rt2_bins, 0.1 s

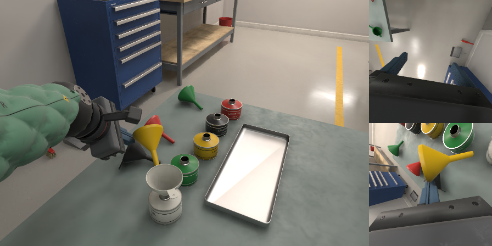R 593 -538 99, 68 9 -73, -48 -70 -53, 0. L 912 -28 459, 0 0 -100, 0 100 0, 110. Camera 270 -907 460, 69 46 -55, 56 -83 1

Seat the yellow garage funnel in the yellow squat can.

0 140 125 133 133 117 116 255 128 128 128 128 128 128 0
